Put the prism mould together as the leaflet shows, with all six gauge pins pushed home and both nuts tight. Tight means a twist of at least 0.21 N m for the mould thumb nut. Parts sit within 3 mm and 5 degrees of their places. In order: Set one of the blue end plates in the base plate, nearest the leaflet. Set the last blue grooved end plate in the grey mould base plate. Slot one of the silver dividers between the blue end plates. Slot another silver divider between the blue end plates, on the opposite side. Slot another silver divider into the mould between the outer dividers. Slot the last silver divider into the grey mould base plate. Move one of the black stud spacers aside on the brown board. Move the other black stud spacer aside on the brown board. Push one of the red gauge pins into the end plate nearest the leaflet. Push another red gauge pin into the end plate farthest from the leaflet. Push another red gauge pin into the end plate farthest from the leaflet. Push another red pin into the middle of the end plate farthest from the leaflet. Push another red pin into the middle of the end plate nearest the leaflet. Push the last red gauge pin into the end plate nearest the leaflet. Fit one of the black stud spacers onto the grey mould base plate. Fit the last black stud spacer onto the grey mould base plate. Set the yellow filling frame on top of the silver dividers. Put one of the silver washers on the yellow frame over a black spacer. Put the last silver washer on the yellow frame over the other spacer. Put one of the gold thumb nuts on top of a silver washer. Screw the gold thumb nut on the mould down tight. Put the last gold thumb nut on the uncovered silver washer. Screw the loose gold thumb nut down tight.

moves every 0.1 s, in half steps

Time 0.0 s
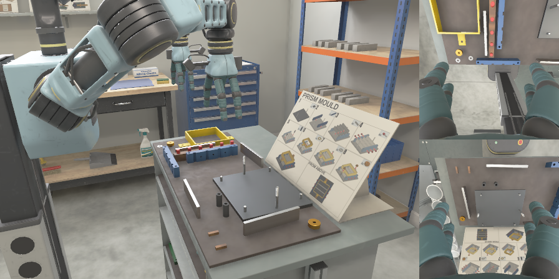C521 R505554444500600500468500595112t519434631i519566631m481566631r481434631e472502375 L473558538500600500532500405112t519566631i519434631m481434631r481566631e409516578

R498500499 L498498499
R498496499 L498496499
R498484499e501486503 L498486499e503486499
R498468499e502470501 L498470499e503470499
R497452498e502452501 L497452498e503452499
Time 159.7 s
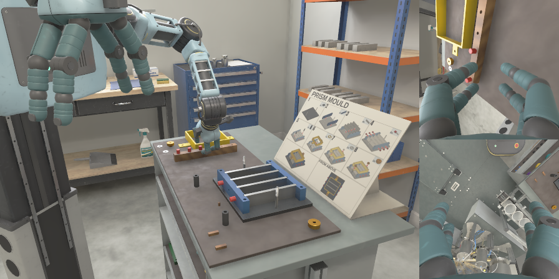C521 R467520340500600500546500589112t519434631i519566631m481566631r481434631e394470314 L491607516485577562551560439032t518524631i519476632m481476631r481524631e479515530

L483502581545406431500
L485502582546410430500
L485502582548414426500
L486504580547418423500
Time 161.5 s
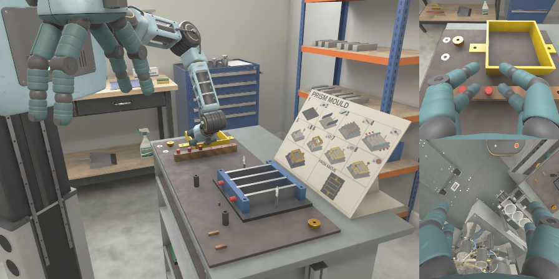C521 R466520340500600500546500589112t519434631i519566631m481566631r481434631e394470314 L486614542474557578595500532026t518522631i519479631m481478631r481522631e478518530

L500524496
Li500499500
hold
hold
hold
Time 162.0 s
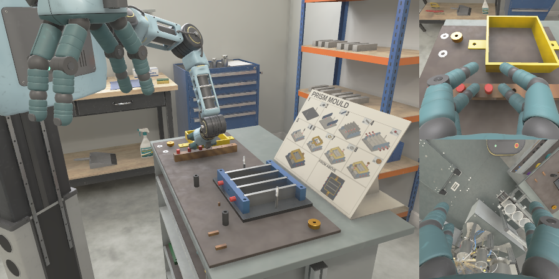C521 R467520340500600500546500589112t519434631i519566631m481566631r481434631e394470314 L486617542474558578595500532029t518523631i519477631m481477631r481522631e479520529

hold
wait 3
Lm500509500r500491500
Lm500513497r500487497
Lm500514496r500486496
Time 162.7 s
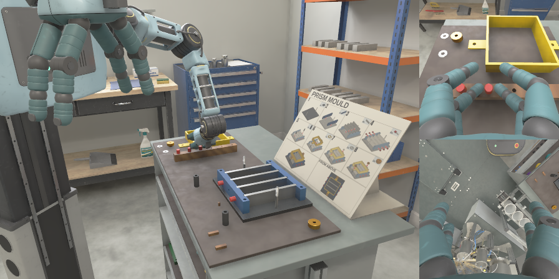C521 R467520340500600500546500589112t519434631i519566631m481566631r481434631e394470314 L486617542474558578595500532029t518523631i519477631m481486630r481514630e479520529

Lm500513495r500487495
Lm500513494r500486494
Lm500514494
hold
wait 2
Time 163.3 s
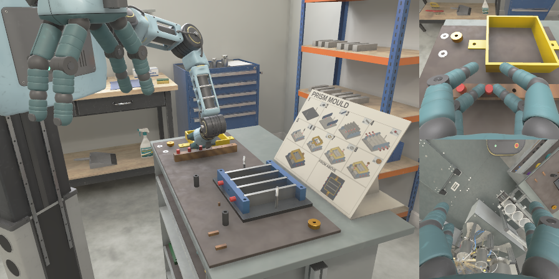C521 R467520340500600500546500589112t519434631i519566631m481566631r481434631e394470314 L486617542474558578595500532029t518523631i519477631m481487629r481512629e479520529

L499480497
L500462496
L501444491497506505500
L502442485493512512500
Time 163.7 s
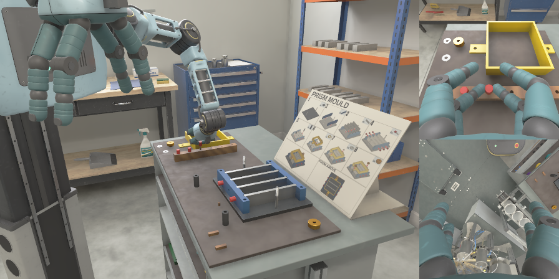C521 R467520340500600500546500589112t519434631i519566631m481566631r481434631e394470314 L486611541475558577595501530029t518523631i519477631m481487629r481512629e477517531

L505454468482530529500
L507470450472548549500
L510486434463566564500
L513494426459578571500
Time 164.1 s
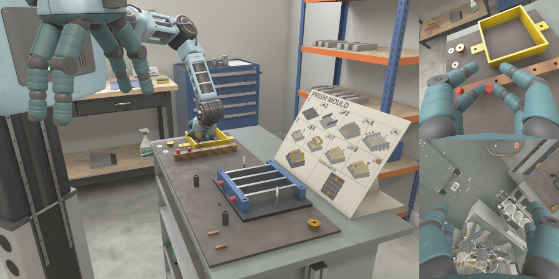C521 R466520340500600500546500589112t519434631i519566631m481566631r481434631e394470314 L487606534479564574596528502029t518523631i519477631m481487629r481512629e475513533

L513500421458584573500
L513502421460590572500
L512502420461592570500
L512502420463596569500
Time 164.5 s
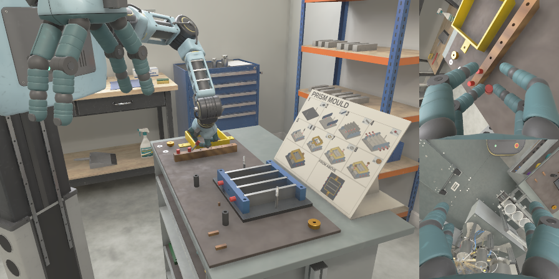C521 R467520340500600500546500589112t519434631i519566631m481566631r481434631e394470314 L489606522487573567567556451029t518523631i519477631m481487629r481512629e475513533

L513502419465598565500
L513504419467602564500
L514504420471604559500
L512504420472606558500
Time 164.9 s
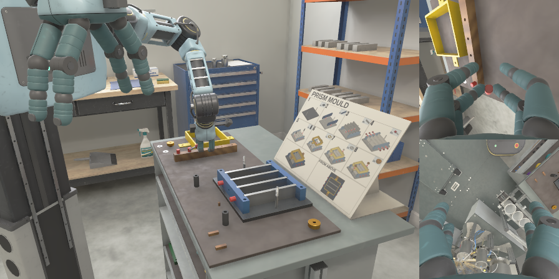C521 R467520340500600500546500589112t519434631i519566631m481566631r481434631e394470314 L491606509494581558508558419029t518523631i519477631m481487629r481512629e477514531

L513504421474608554500
L512504420477608552500
L513504421480610548500e504496498
L513504419482612545500e507492497
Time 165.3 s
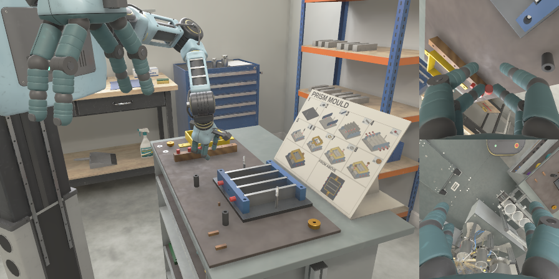C521 R466520340500600500546500589112t519434631i519566631m481566631r481434631e394470314 L493607498501587549452544424029t518523631i519477631m481487629r481512629e480516529

L513504421484616542500
L512504420486616538500
L512504420488618535500
L512504420490618531500
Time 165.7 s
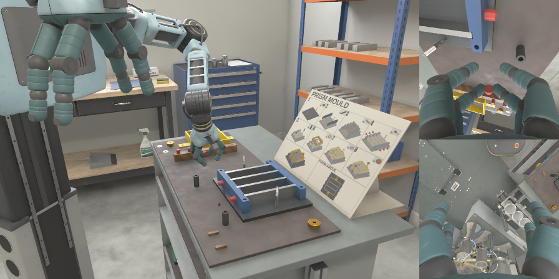C521 R467520340500600500546500589112t519434631i519566631m481566631r481434631e394470314 L495607485510592537406521474029t518523631i519477631m481487629r481512629e483516526

L513504421494620529500
L513504421496620526500
L514504420499622521500
L513504419499622516500e511494490
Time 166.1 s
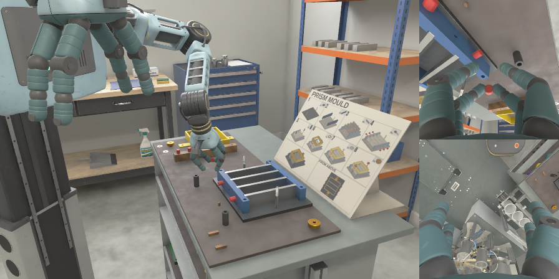C521 R467520340500600500546500589112t519434631i519566631m481566631r481434631e394470314 L497607472518595525408507538029t518523631i519477631m481488629r481512629e487518522

L512506420503622514500
L510510422505620510500
L512518430506610506500
L512526439505594503500
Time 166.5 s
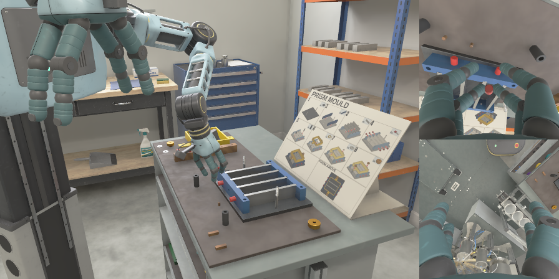C521 R467520340500600500546500589112t519434631i519566631m481566631r481434631e394470314 L499609461524596515443502582029t518523631i519477631m481488629r481512629e491519516

L507536458503564502500
L503542476
L497546489
L497542493
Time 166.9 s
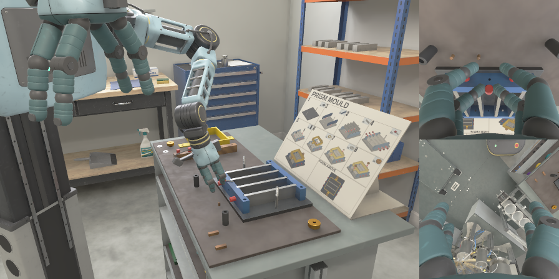C521 R467520340500600500546500589112t519434631i519566631m481566631r481434631e394470314 L499615456527596509468500595029t518523631i519477631m481488629r481512629e493521512

L488534493
L480524490
L477522488
L477524488
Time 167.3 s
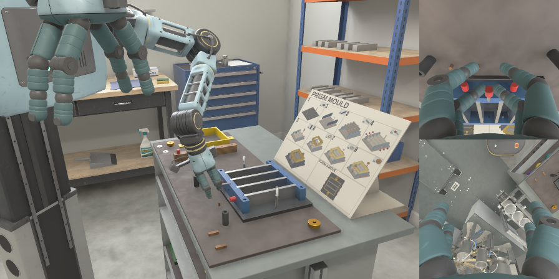C521 R467520340500600500546500589112t519434631i519566631m481566631r481434631e394470314 L496619455527596509468500595029t518523631i519477631m481488629r481512629e494524510

L486530492
L491532495
L498526496
hold
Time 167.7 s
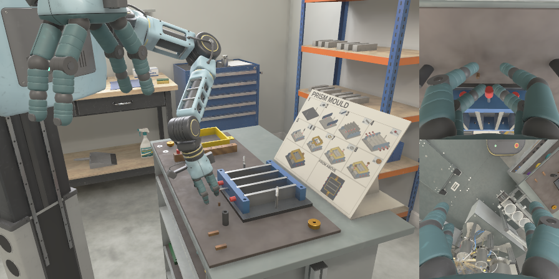C521 R467520340500600500546500589112t519434631i519566631m481566631r481434631e394470314 L495623455527596509468500595029t518523631i519477631m481488629r481512629e494527507

hold
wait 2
L501506498
L501510498501500503500
hold
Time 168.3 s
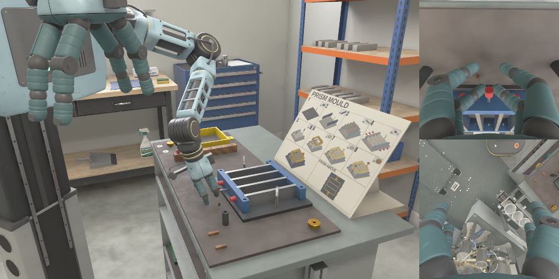C521 R466520340500600500546500589112t519434631i519566631m481566631r481434631e394470314 L495624455527596509468500595029t518523631i519477631m481488629r481512629e494527507

L501508498
hold
hold
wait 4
L505502496
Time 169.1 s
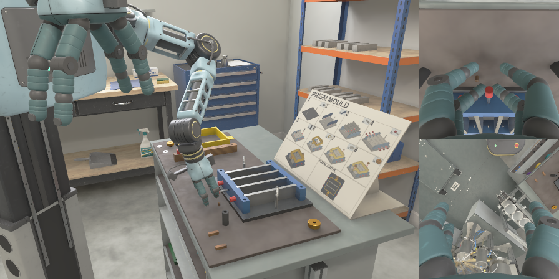C521 R467520340500600500546500589112t519434631i519566631m481566631r481434631e394470314 L495625455526596509468500595029t518523631i519477631m481488629r481512629e494527507

hold
L507502497
hold
L506504499
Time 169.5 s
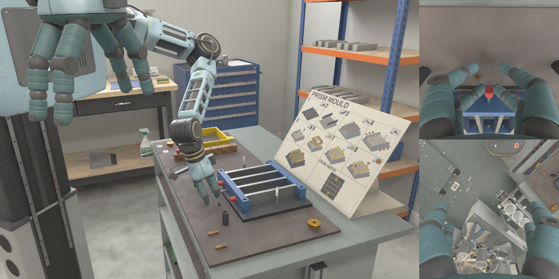C521 R467520340500600500546500589112t519434631i519566631m481566631r481434631e394470314 L495624455526596509468500595029t518523631i519477631m481488629r481512629e494527507

L507504500
hold
L510502499
L512504500
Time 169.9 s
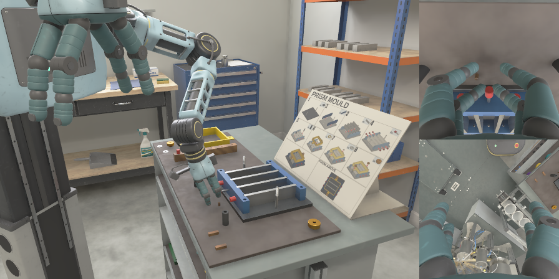C521 R467520340500600500546500589112t519434631i519566631m481566631r481434631e394470314 L496625456526596509468500595029t518523631i519477631m481488629r481512629e494527507

L514504499
L514504499499500502500
L514504499498500503500
L513502501497500505500
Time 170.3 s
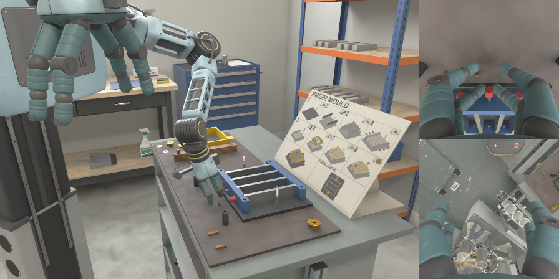C521 R467520340500600500546500589112t519434631i519566631m481566631r481434631e394470314 L498625456525597508468500595029t518523631i519477631m481488629r481512629e494526508

L512502500497500505500
L512502500499500506500
L510502499499500506500
L512502500499500506500
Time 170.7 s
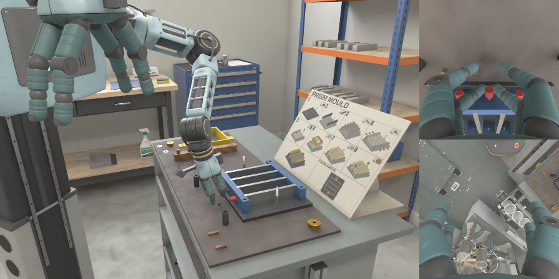C521 R467520340500600500546500589112t519434631i519566631m481566631r481434631e394470314 L500625457522597507468500595029t518523631i519477631m481488629r481512629e493525509

L510502499499500506500
L512502500499500506500
L512502500499500506500
L512502500499500506500
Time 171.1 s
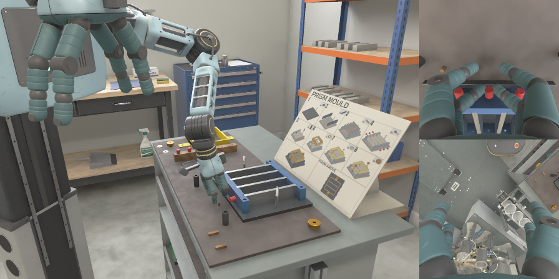C521 R467520340500600500546500589112t519434631i519566631m481566631r481434631e394470314 L501625457518598506468500595029t518523631i519477631m481488629r481512629e493524510

L512502500499500506500
L510500499499500506500
L508502498499500506500
L507502497
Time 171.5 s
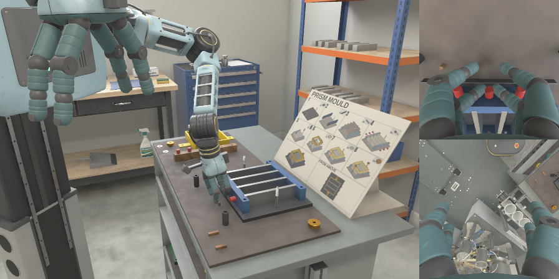C521 R467520340500600500546500589112t519434631i519566631m481566631r481434631e394470314 L502624458515599505468500595029t518523631i519477631m481488629r481512629e493523511

hold
L504502498
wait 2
Lm500507497r500493497
Lm500501500r500499500
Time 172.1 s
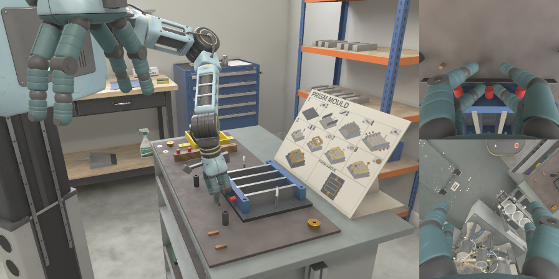C521 R466520340500600500546500589112t519434631i519566631m481566631r481434631e394470314 L502624458515599505468500595029t518523631i519477631m481488629r481513629e493523511

L504502498t500502500i500498500m500498500r500502500
Lt500504500i500496500m500496500r500504500
Lt500502500i500498500
Lr500502500
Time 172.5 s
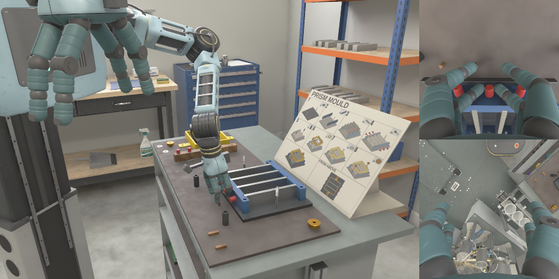C521 R467520340500600500546500589112t519434631i519566631m481566631r481434631e394470314 L503624458515599505468500595035t518525631i519475631m481485629r481516629e493523511

Lm500493501r500506501
Lm500493501r500507501
Lm500493502
Li500501500r500504501
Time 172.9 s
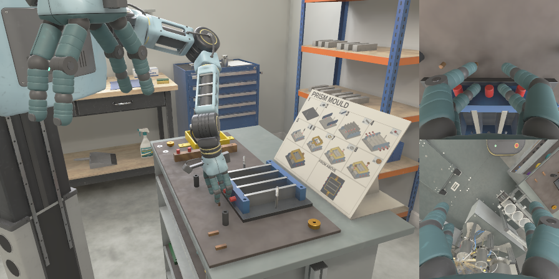C521 R466520340500600500546500589112t519434631i519566631m481566631r481434631e394470314 L503624458515599505468500595034t518525631i519475631m481478631r481522630e493523511

L498498496m500497501
L496488495
L496470495r500501500
L499448494
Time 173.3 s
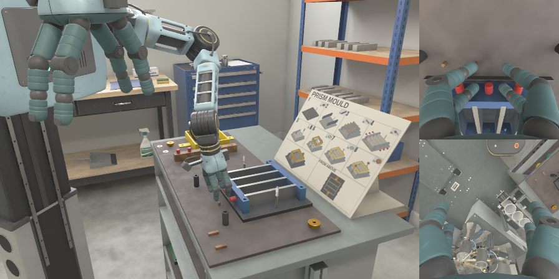C521 R467520340500600500546500589112t519434631i519566631m481566631r481434631e394470314 L502621458515599505468500595034t518525631i519476631m481476631r481524631e493522512

L499424494
L500402496
L500396496
L502408497
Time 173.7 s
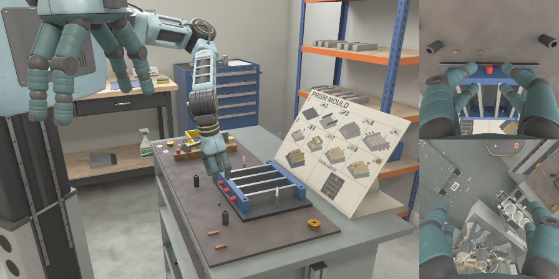C521 R467520340500600500546500589112t519434631i519566631m481566631r481434631e394470314 L502606457515599505468500595033t518525631i519476631m481476631r481524631e491517517

L502432497
L502462497
hold
hold
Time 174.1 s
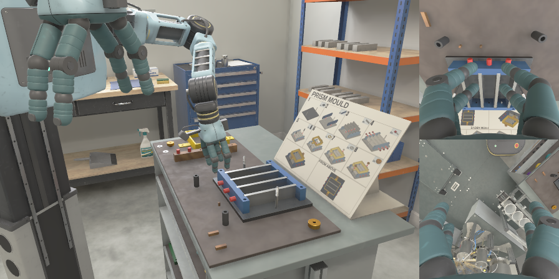C521 R467520340500600500546500589112t519434631i519566631m481566631r481434631e394470314 L502599457515599505468500595033t518525631i519476631m481476631r481524631e489514520

hold
L500502496
hold
B506494500
B516483500
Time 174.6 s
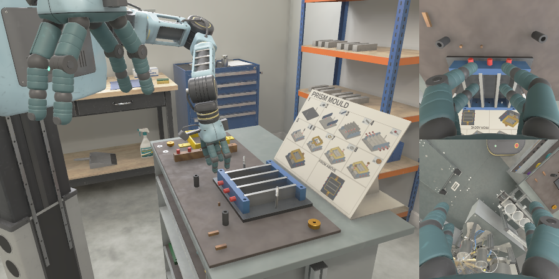C521 R467519340500600499546500589112t519434631i519566631m481566631r481434631e395470313 L502599456515599505468500595033t518525631i519476631m481476631r481524631e489514519

B526472500
B529468500
B526472500
B517482500
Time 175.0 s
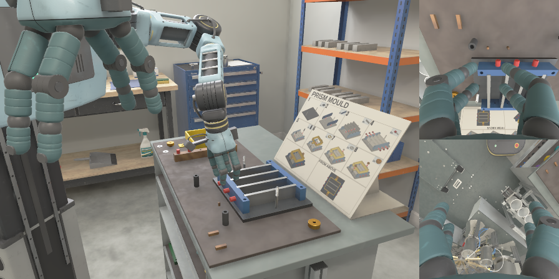C521 R472521320500600501546499589112t519434631i519566631m481566631r481434631e399470298 L507599438515599506468499595033t518525631i519476631m481476631r481524631e494514504

hold
hold
hold
hold
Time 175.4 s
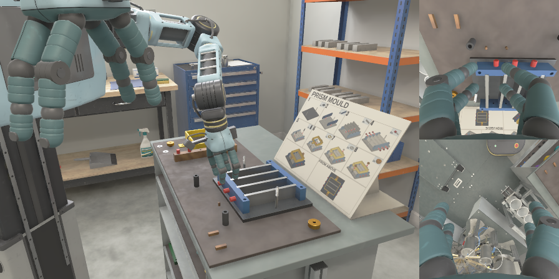C521 R471519325500600499546501589112t519434631i519566631m481566631r481434631e400469296 L506599441515599504468501595033t518525631i519476631m481476631r481524631e493513503

hold
hold
hold
hold
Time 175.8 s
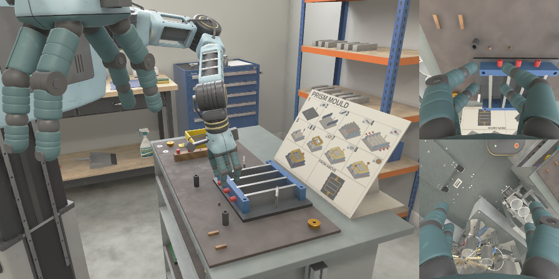C521 R472520321500600500546500589112t519434631i519566631m481566631r481434631e399470296 L507599439515599505468500595033t518525631i519476631m481476631r481524631e494514502

hold
hold
hold
hold
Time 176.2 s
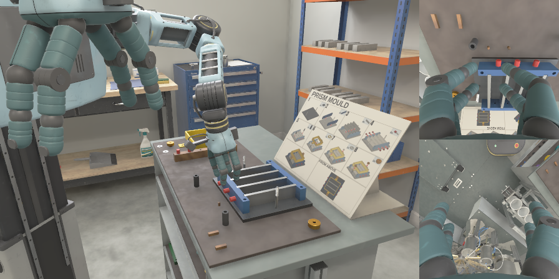C521 R472520322500600500546500589112t519434631i519566631m481566631r481434631e400470296 L507599439515599505468500595033t518525631i519476631m481476631r481524631e494513502

hold
L497502505499486502500t500499500i500501500m500501500r500499500
L495504516497468505500t500495499i500507499m500507499r500494499
R502504497 L491506530493442507500t500499500i500501500m500501500r500499500
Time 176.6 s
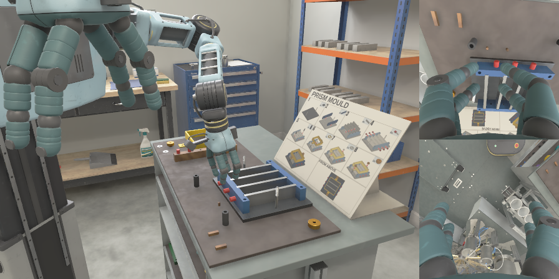C521 R472520322500600500546500589112t519434631i519566631m481566631r481434631e399470296 L506599441513599505459500591028t518523631i519479631m481479631r481522631e493513503

L487506541491420511500t500495498i500507498m500507498r500493498
L485508552492402514500t501500500i500498500m500498500r500501500
L482506557491390515500
L481508561495384516500t500502501i500497501r500503501
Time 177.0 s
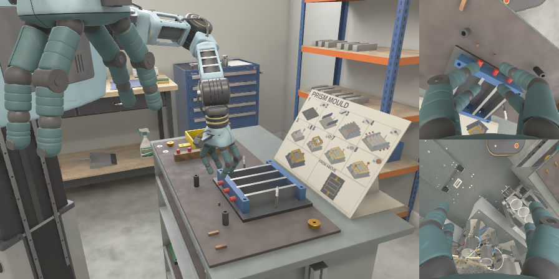C521 R472520322500600500546500589112t519434631i519566631m481566631r481434631e399470296 L503600449503600504419500558027t519522631i519478631m481479631r481521630e488512509

L480508563498382518500
L482508564503380518500
L482508564506380518500
L480508563510380518500
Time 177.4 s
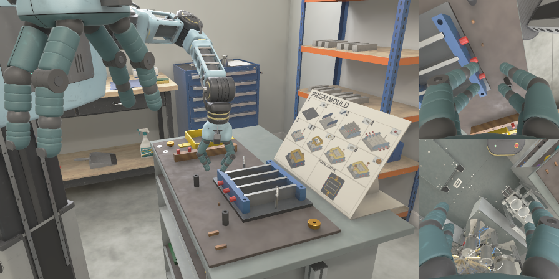C521 R472520322500600500546500589112t519434631i519566631m481566631r481434631e399470296 L500601459493600503400492504029t518523631i519477631m481478631r481522631e480510516

L480508563513382517500
L480508563517382518500
L482508564521384520500
Re503490507 L480508563523384519500e449486525
